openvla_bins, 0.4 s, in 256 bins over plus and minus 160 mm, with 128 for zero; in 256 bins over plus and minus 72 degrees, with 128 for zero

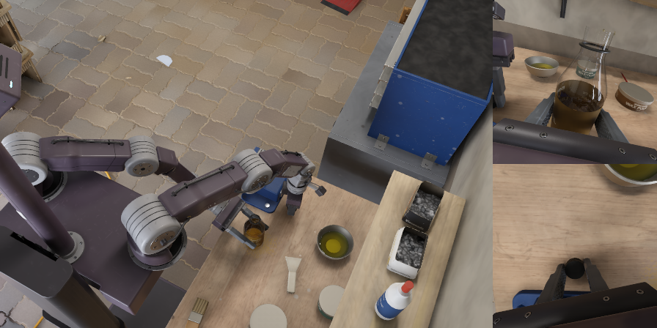R 159 148 1616, -2 54 84, -21 82 -53, 35. L 38 230 1483, 78 62 3, -54 71 -46, 64. Camera 1452, 1 -54 -84

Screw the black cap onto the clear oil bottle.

128 126 124 128 128 128 65 127 128 128 128 128 128 133
